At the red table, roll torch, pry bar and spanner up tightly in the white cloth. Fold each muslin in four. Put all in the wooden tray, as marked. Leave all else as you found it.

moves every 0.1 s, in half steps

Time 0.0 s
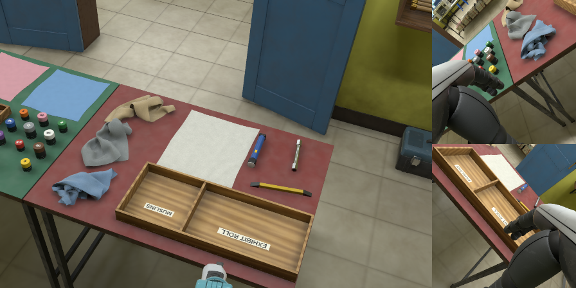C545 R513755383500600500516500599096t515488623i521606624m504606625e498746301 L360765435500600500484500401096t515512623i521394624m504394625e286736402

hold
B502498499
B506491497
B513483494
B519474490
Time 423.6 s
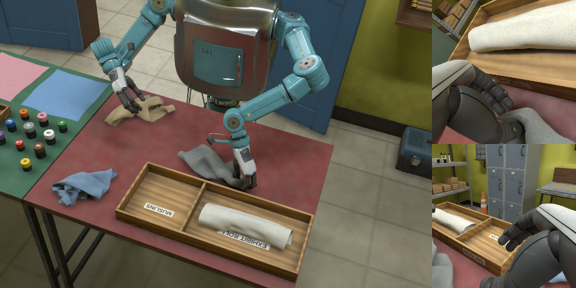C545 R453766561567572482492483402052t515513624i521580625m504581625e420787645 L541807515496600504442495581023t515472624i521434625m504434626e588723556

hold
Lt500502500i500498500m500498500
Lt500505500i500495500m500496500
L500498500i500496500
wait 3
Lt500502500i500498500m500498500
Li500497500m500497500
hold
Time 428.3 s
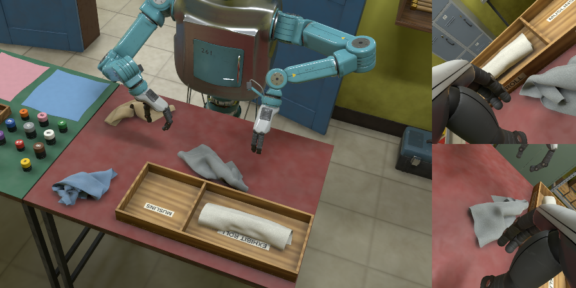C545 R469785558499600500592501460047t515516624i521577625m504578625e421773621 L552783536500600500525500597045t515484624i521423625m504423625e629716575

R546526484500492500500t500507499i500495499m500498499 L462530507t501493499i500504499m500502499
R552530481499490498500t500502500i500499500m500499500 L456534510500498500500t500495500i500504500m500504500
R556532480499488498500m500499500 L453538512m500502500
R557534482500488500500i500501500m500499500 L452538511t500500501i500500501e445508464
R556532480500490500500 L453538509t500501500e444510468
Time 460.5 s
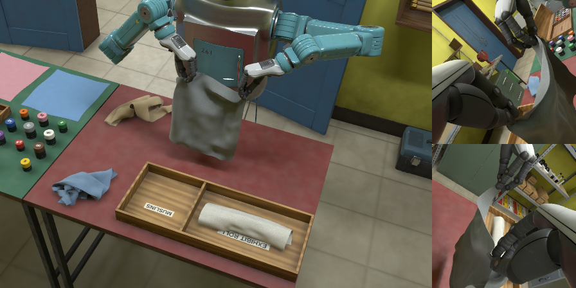C545 R491729553507600494576491436000t516542623i521555624m504557624e430737598 L536731537467594491591534524000t512455625i522453625m504450627e634708582

hold
hold
hold
hold
hold
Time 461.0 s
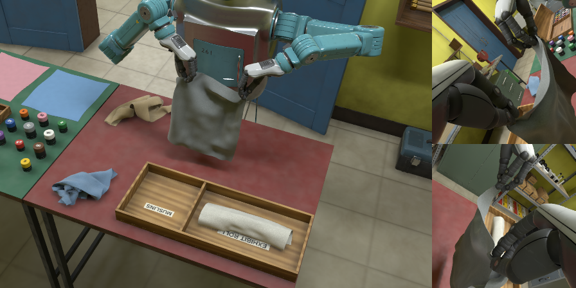C545 R491729553507600494576491436000t516542623i521555624m504557624e430737598 L536731537467594491591534524000t512455625i522453625m504450627e634708582

hold
hold
hold
hold
hold
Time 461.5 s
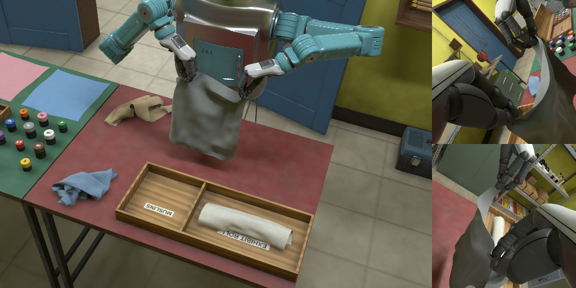C545 R491729553507600494576491436000t516542623i521555624m504557624e430737598 L536731537467594491591534524000t512455625i522453625m504450627e634708582

hold
hold
hold
hold
hold
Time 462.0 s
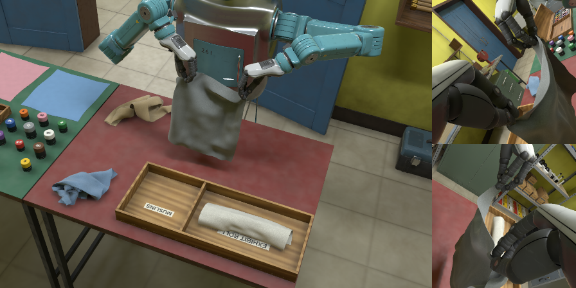C545 R491729553507600494576491436000t516542623i521555624m504557624e430737598 L536731537467594491591534524000t512455625i522453625m504450627e634708582

hold
hold
hold
hold
hold
hold
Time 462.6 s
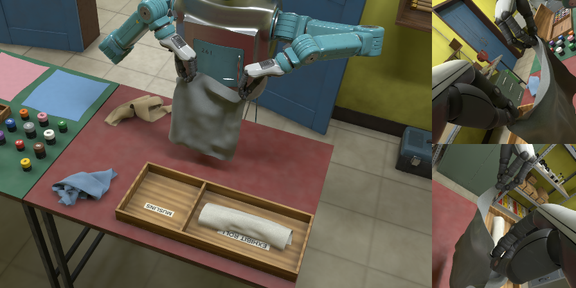C545 R491729553507600494576491436000t516542623i521555624m504557624e430737598 L536731537467594491591534524000t512455625i522453625m504450627e634708582

hold
hold
hold
hold
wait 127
R502502506500496500500 L504502505504498499500
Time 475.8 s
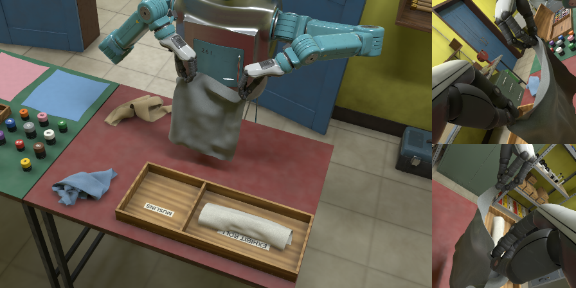C545 R491729553507600494576491436000t516542623i521556624m504557624e430737598 L536731537467594491591534524000t512455625i522453625m504450627e634708582

R504504512501492502500 L506504511510494500500
R508506519501488502500 L509506518514490502500
R513508526500484503500 L513508523518490501500
R514510527500482503500 L516510526521490501500
R513510528503480503500e494498502 L516510526521488501500
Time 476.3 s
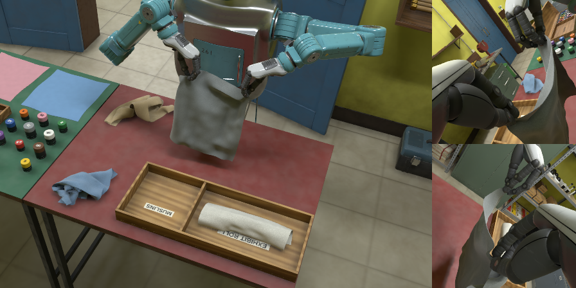C545 R494731558506600495584492446000t516542623i521556624m504557624e431738598 L539733542467594501588530536000t512455625i522453625m504450627e637709585

R513508528503480503500e487490506 L516510526521488501500
R513508528501482502500e491494505 L513508526522488498500
R513510528501482502500 L513508526523488500500
R513512528503482503500 L516510526521488501500
R514510527503482503500 L516510526521488501500
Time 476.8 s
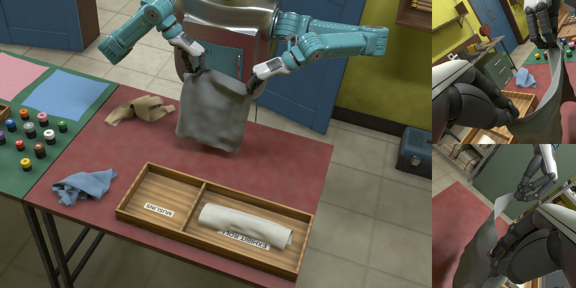C545 R497734566504600497592495461000t516542623i521556624m504557624e429738599 L543735550466593516583522551000t513455625i522453625m504450626e641712589

R515508529501480502500 L516510526521488501500
R513508528501480502500 L513510526523488500500
R513510528503482503500 L514510524521488501500
R514510527503482503500e499498498 L516510526520488499500
R514510527501482502500e491490502 L516510526520488499500
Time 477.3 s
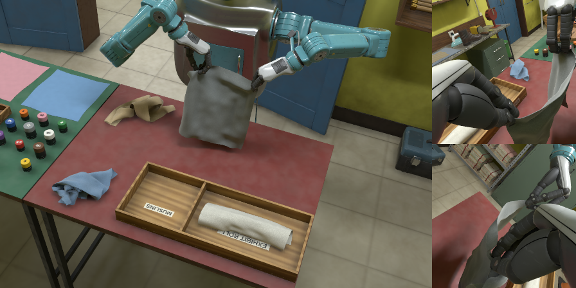C545 R501737574502600499597498477000t516542623i521556624m504557624e431739598 L547737557463588529577512563000t513455625i522453625m504450626e644716593

R513508528501482502500e494492502 L514510527523488500500
R513508528501482502500 L514510524521490501500
R510508522501484502500 L514508520516492500500
R507506515501490502500 L508506514513494500500
R503504507501494502500 L503502507507496499500
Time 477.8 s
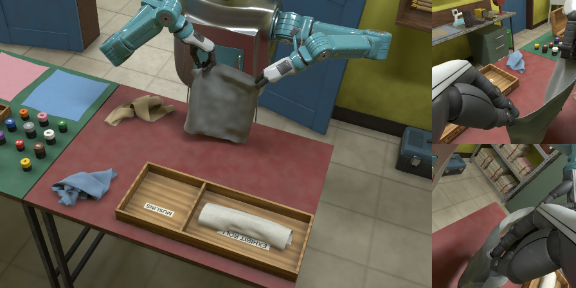C545 R503739580500600500600500491000t516542623i521556624m504557624e431739598 L550740563459582540571501571000t513455625i522453625m504450626e647720597

hold
R500500500
hold
hold
hold
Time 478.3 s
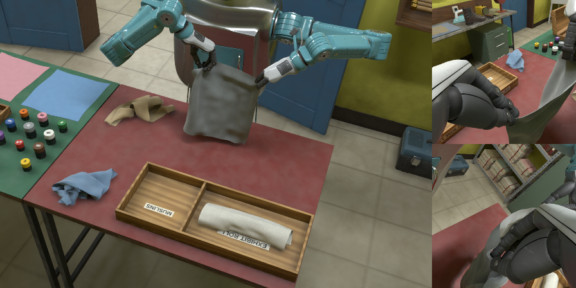C545 R503739580500600500600500492000t516542623i521556624m504557624e431739598 L550740563459582540570500571000t513455625i522453625m504450626e647720597

hold
hold
hold
hold
hold
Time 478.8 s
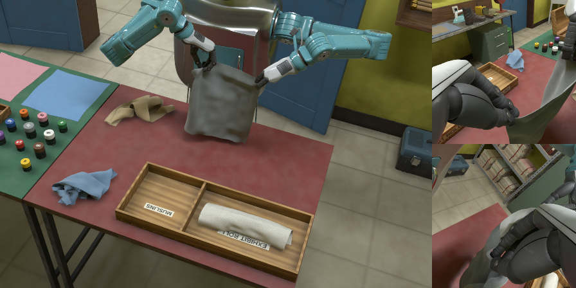C545 R503739580500600500600500492000t516542623i521556624m504557624e431739598 L550740563459582540570500571000t513455625i522453625m504450626e647720597

hold
hold
hold
hold
hold
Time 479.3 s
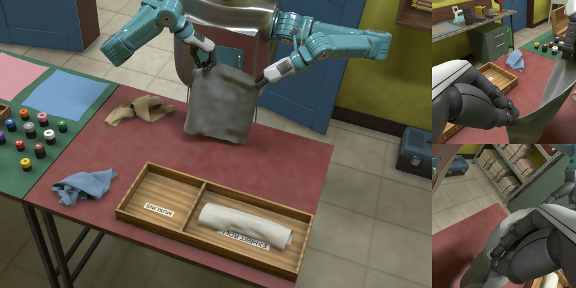C545 R503739580500600500600500492000t516542623i521556624m504557624e431739598 L550740563459582540570500571000t513455625i522453625m504450626e647720597

hold
hold
hold
hold
hold
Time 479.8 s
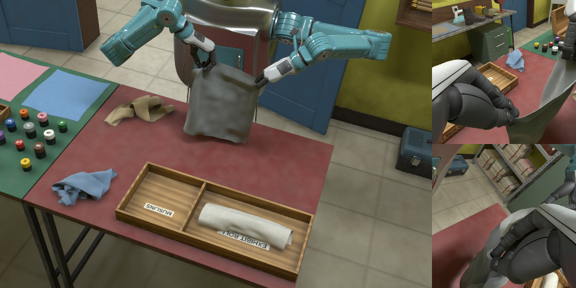C545 R503739580500600500600500492000t516542623i521556624m504557624e431739598 L550740563459582540570500571000t513455625i522453625m504450626e647720597

hold
hold
hold
hold
hold
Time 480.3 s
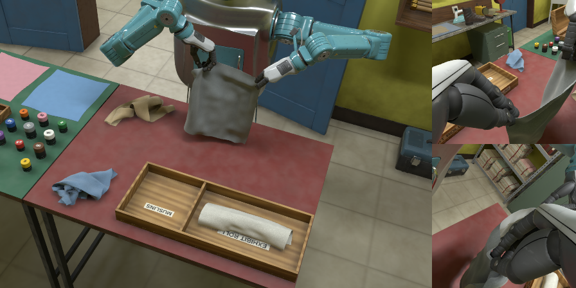C545 R503739580500600500600500492000t516542623i521556624m504557624e431739598 L550740563459582540570500571000t513455625i522453625m504450626e647720597

hold
hold
hold
R502506499 L502506499
R503512497 L506514498
R506518495 L509520495
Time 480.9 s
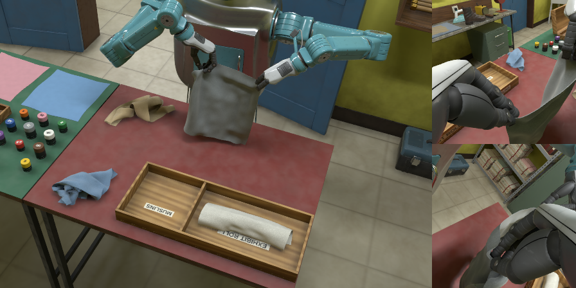C545 R504740580500600500600500492000t516542623i521556624m504557624e431740598 L551741563459582540570500571000t513455625i522453625m504450626e647721597

R506520495 L509522492
R508522494 L511524491
R508524494497502500500 L511524491
R507524492 L511522491
R507522489 L510520487500498500500
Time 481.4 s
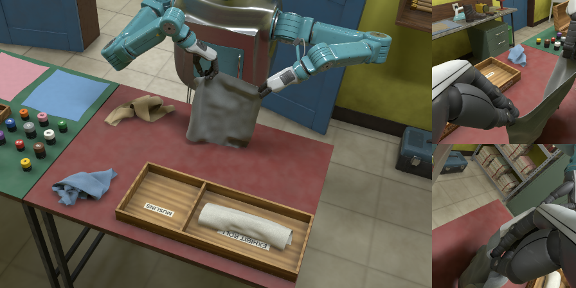C545 R506746578500600499600500491000t516542623i521556624m504557624e432744599 L554747561459582540570500571000t513455625i522453625m504450626e648724599

R507518484 L509518482502498499500
R508516481 L509516480504496499500
R508514478500502500500 L508514478504496499500
R508514478e502494499 L508514478503496497500
R510512477500502500500e497488500 L510514477503494497500
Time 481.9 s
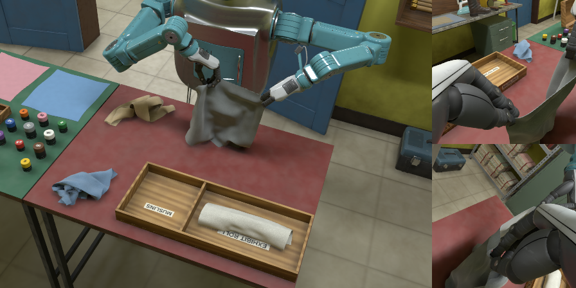C545 R508751573500600500600500490000t516542623i521556624m504557624e433745598 L556752555459581542568497573000t513455625i522452625m504450626e648724598

R507512477500502500500e499488498 L510512477504494499500
R508512475e505496496 L508512475504496499500
R508512475500502500500 L508514475503496497500
R507514477 L507514477503496497500
R505514478499502498500 L507514477503494497500
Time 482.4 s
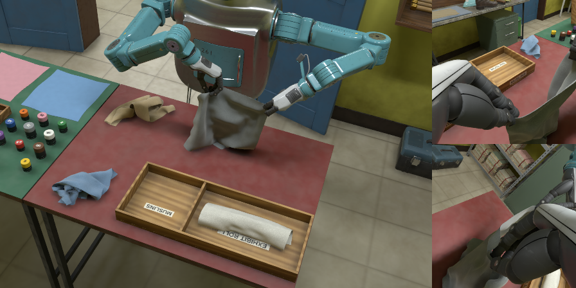C545 R510754566500600500599500489000t516542623i521556624m504557624e435744597 L558755549458580543565493576000t513455625i522452625m504450626e647723596

R503518475499504498500 L501518473503494497500
R500520472 L497520471506494498500
R496522470500504500500 L496522470506494498500
R493524469500506500500 L493524469505494496500
R490526469498506501500 L492526468505494496500
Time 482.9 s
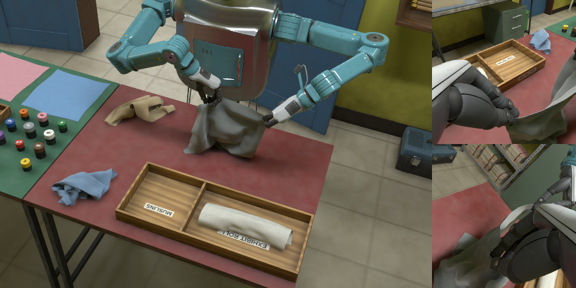C545 R509760558500600500599500485000t516542623i521556624m504557624e436746597 L557761541458579544560488579000t513455625i522452625m504450626e644721591

R490526469498506501500 L490526469505492496500
R490526469500506500500 L492526468506492498500
R490526469 L492526468506492498500
R490526469500504500500 L492526468505494496500
R492526468500506500500 L490526469505494496500
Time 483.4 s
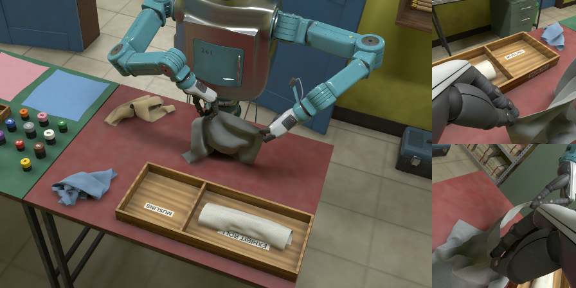C545 R507767550500600500598500480000t516542623i521556624m504557624e437748597 L555768533458578546555482581000t513455625i522452625m504450626e639719584

R492526468500506500500 L490526469505492496500
R490526469498506501500 L490526469505492496500
R490524469497506500500 L490526469505494496500
R492522471499506498500 L492524471505494496500
R493520475 L493520475505494496500
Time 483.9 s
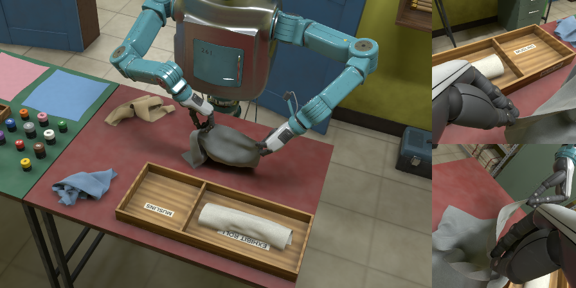C545 R505773542500600500597500475000t516542623i521556624m504557624e439750597 L552774525457577547550476583000t513455625i522452625m504450626e632719577

R495516481500502500500 L495516481503496497500
R497508490 L498510488
L499504496500498500500
R500500500
hold
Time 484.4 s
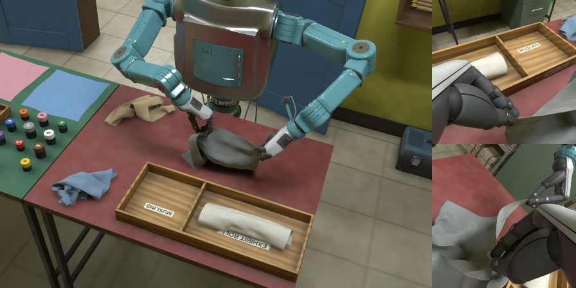C545 R504775540500600499597500475000t516542623i521556624m504557624e440750597 L552776523457577548548475584000t513455625i522452625m504450626e630720575

hold
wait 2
R497504505500502500500 L499502508497504500500
R496510511 L498506517494508502500
R494516515500502500500 L496510524490512503500
R494518518501502502500 L494512528484514503500
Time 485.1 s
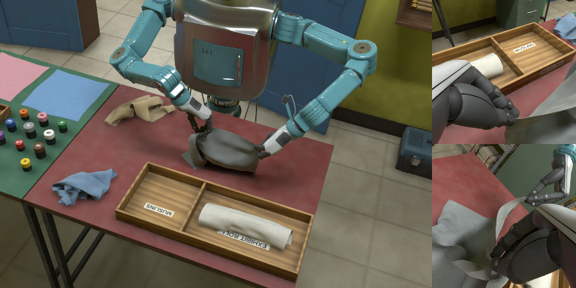C545 R503777542500600499596499473000t516542623i521556624m504557624e438752598 L552777526459578546553479582000t513455625i522452625m504450626e632721576

R492518519501502502500 L492514532483516504500
R491520520500504500500 L494514533484516503500
R491520520 L494514533484516503500
R491520520500502500500 L494514533483516504500
R492520522501502502500 L495514532483516504500
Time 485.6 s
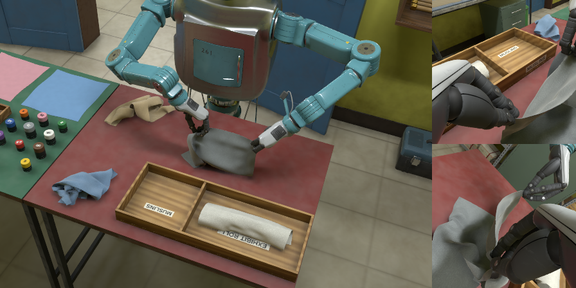C545 R501782547500600499596500471000t516542623i521556624m504557624e433757602 L550781534463584539565493576000t512455624i522453625m504450626e636723580

R492522522503504500500 L497514531484516503500
R495524519502504499500 L494514528484516503500
R495524519500504500500 L494514525483514504500
R498524520 L495514522483514504500
R497524518500502500500 L496512521481512505500
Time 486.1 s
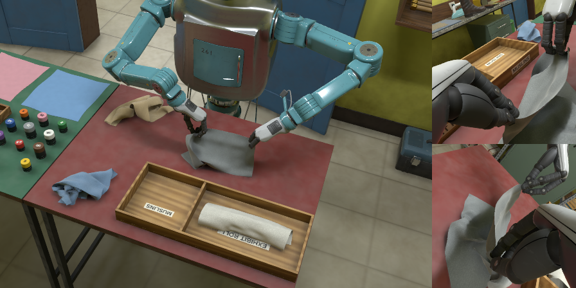C545 R500788553500600500595500468000t516542623i521556624m504557624e429761607 L549785541465589530574507566000t512454624i522453625m504450627e639726584

R498526517500504500500 L497512518481512505500
R499524518500504500500e486510514 L497512518481512505500
R498524520500504500500 L497514518483514504500e506504508
R498524520500504500500 L496514521481514502500e508502509
R498526520 L495512519481512502500e508502509
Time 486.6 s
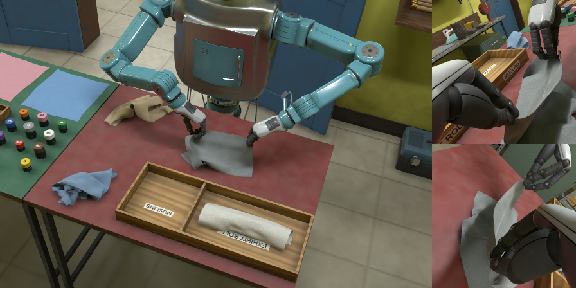C545 R499794558500600500594500465000t516542623i521556624m504557624e426765611 L548789545465592518581520555000t512454624i522453625m504450627e642728587

R499526518500502500500 L496514521481512505500
R498526517500504500500 L498514520481512505500
R497526518 L498514520481514502500
R498524520500504500500 L495514519481514502500
R499524518500504500500 L495514519481512505500
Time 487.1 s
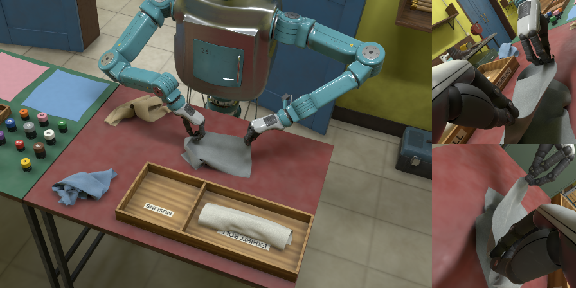C545 R499801563500600500593500462000t516542623i521556624m504557624e424769616 L547792550463593506586531541000t512454624i522453625m504450627e643731589

R499526518500504500500 L498514520481512505500
R498526520 L498514520483512504500
R497524518500504500500 L495514519481514502500
R498522517 L495512517481512502500
R498520514500502500500 L497510515485510504500
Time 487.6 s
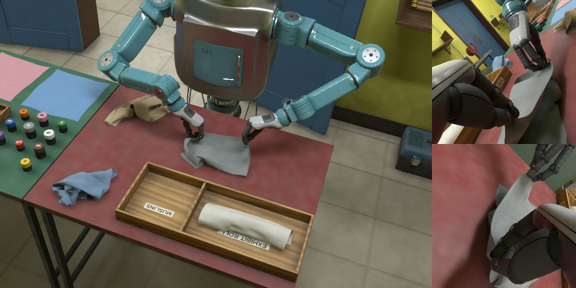C545 R498808567500600500591500459000t516542623i521556624m504557624e422773620 L546796555460592495588540525000t512454624i522453625m504450627e645734592

R499516511500502500500 L499508511490508503500
L501506507
R500502503 L500502503497502500500
hold
hold
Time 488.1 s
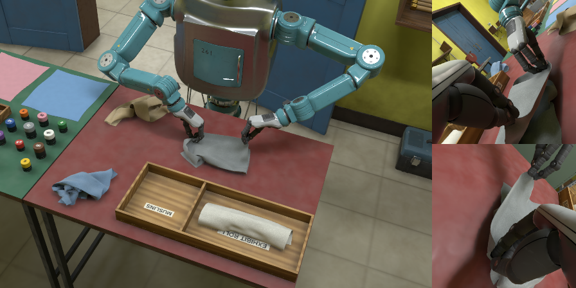C545 R498810569500600500591500458000t516542623i521556624m504557624e421774622 L545797556459591491589542519000t512454624i522453625m504450627e645735593

hold
R496500501t500506498i500494498m500498499
R494502502t500505498i500495498
R491502505t500501499i500498499m501500500
R489502506t499496501i500502501m500502501
R488500504502500499500t499487502i500510501m500509501
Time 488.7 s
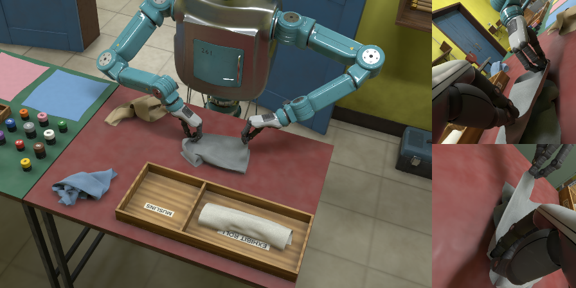C545 R496810570500600500591500458002t516540623i521556625m505557624e420774623 L545797556459591491589542519000t512454624i522453625m504450627e645735593

R488500504t499491502i500506501m500504501
R488498507t500489501i500509500m500507500
R488494510499502498500t500497500i500501500m500501500
R486486511495506494500t500493500i500506500m500506500
R484478515492512486500t500499500i500501500m500501500
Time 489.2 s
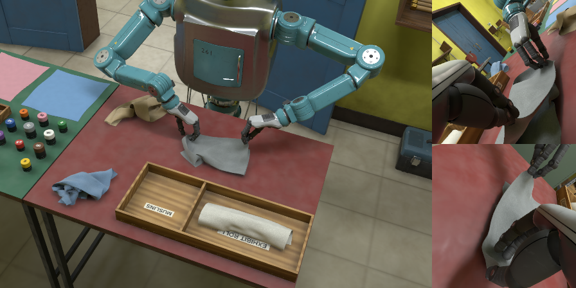C545 R493809572502600499590498456022t515528624i521565625m504565625e416773627 L545797556459591491589542519000t512454624i522453625m504450627e645735593

R484472518491514482500t500493500i500506500m500507500
R482470519488516482500t500498500i500501500m500502500
R482468519488516482500t500494500i500506500m500506500
R484468521489516483500t500498500i500502500m500501500
R485470520489516483500t500497500i500503500m500502500
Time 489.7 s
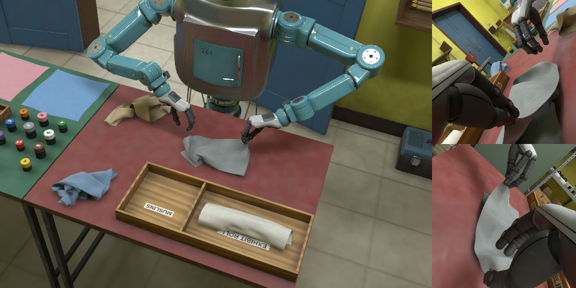C545 R489800577517598487581479445035t515522624i521572625m504572625e408773641 L545797556459591491589542519000t512454624i522453625m504450627e645735593

R485472517491514482500t500499500
R487476516492512486500
R490482513494508489500
R495490507
R497496503499502498500
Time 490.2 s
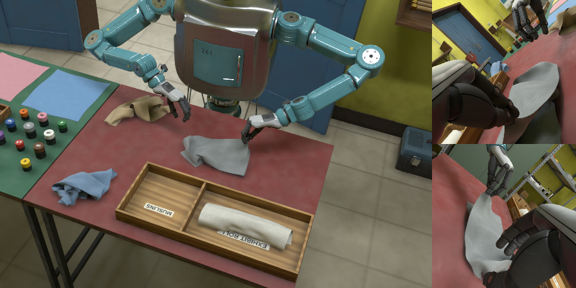C545 R486795580526594479573466440037t515521624i521573625m504572625e404772651 L545797556459591491589542519000t512454624i522453625m504450627e645735593

R500500500
hold
hold
R502504496503506500500
R502506493506514501500i500499500
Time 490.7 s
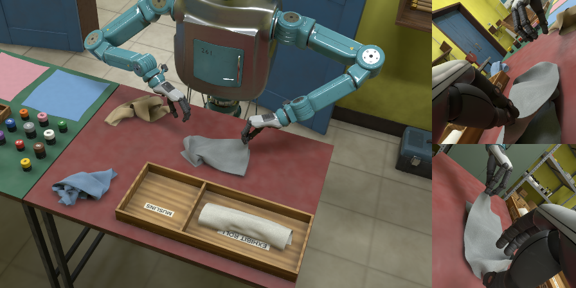C545 R486795580526594479571467438037t515521624i521573625m504572625e404772651 L545797556459591491589542519000t512454624i522453625m504450627e645735593

R505506491507524502500
R507506489509532505500
R506506488511536504500
R504508486511536504500t500501500
R506508485511534504500
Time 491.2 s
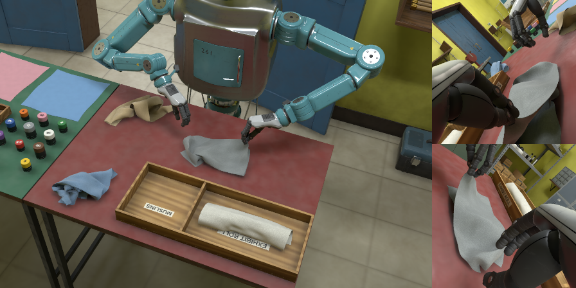C545 R487797577517597481552475419036t515521624i521572625m504572625e412780647 L545797556459591491589542519000t512454624i522453625m504450627e645735593

R507508487511534504500
R507508487511534504500
R506508488509536505500m500499500
R507508487509536505500
R507508487511534504500
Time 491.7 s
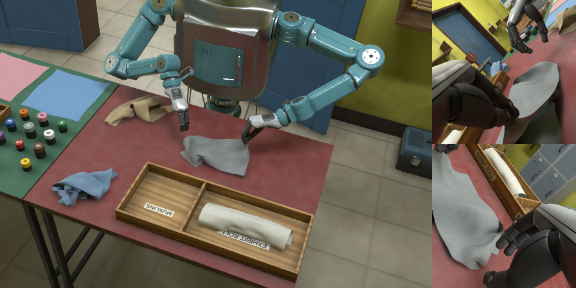C545 R489799573509599487524485404035t515522624i521572625m504572625e424788640 L545797556459591491589542519000t512454624i522453625m504450627e645735593

R506508485511534504500
R506510485511534504500i500499500
R507510487511534504500
R506508488511534504500
R506508488509534505500
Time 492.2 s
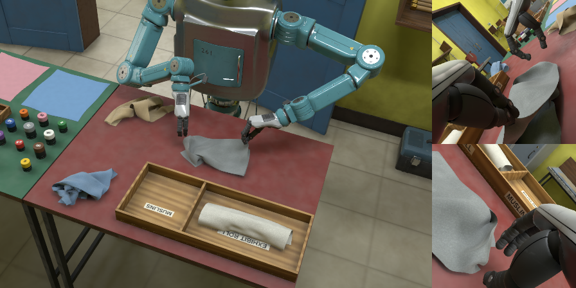C545 R490802570503600495493495400035t515522624i521571625m504572625e437791631 L545797556459591491589542519000t512454624i522453625m504450627e645735593

R506512488509532505500
R504516492508522504500e525500483
R502520496504510502500
R500524497
R500526500
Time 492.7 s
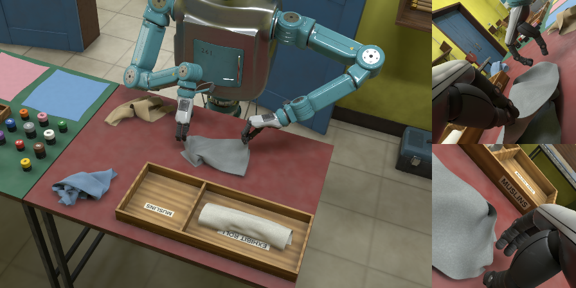C545 R491806568500600500477500403035t515522624i521571625m504572625e443792628 L545797556459591491589542519000t512454624i522453625m504450627e645735593

R500526500
R500526500
R500522500
R500518500
hold
